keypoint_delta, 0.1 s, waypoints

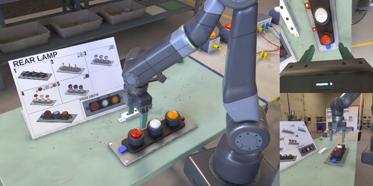R 6 700 795, 0 100 0, 50 0 -86, 73. Base. Camera 1700, 1 60 80, 100 -2 0

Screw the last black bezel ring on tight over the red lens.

R499487500501501499501500500 B500500500
